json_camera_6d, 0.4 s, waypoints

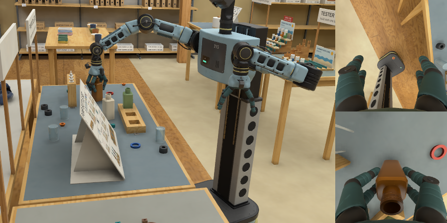R -398 -131 2127, -5 93 35, 62 -25 75, 44, tips 19 -29 130, 19 31 131, -19 30 131, -19 -30 131. L 273 -20 1503, -5 94 35, -99 -8 8, 112, tips 19 66 131, 19 -66 131, -19 -66 131, -19 66 131. Base. Camera 728, 5 -93 -35
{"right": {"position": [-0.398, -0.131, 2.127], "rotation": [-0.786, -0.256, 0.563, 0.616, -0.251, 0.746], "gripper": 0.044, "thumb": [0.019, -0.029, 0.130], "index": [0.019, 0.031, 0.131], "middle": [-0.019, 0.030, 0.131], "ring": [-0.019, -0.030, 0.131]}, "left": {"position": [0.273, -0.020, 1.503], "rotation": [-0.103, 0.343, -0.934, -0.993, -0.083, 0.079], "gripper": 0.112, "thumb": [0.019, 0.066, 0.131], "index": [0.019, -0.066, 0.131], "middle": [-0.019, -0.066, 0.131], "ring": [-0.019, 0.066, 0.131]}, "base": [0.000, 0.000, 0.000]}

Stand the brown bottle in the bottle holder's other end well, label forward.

{"right": {"position": [-0.369, -0.184, 2.118], "rotation": [-0.791, -0.254, 0.556, 0.610, -0.253, 0.751], "gripper": 0.029, "thumb": [0.019, -0.010, 0.125], "index": [0.019, 0.001, 0.121], "middle": [-0.019, 0.001, 0.120], "ring": [-0.019, -0.001, 0.121]}, "left": {"position": [0.273, -0.020, 1.503], "rotation": [-0.103, 0.343, -0.934, -0.993, -0.083, 0.079], "gripper": 0.112, "thumb": [0.019, 0.066, 0.131], "index": [0.019, -0.066, 0.131], "middle": [-0.019, -0.066, 0.131], "ring": [-0.019, 0.066, 0.131]}, "base": [0.000, 0.000, 0.000]}
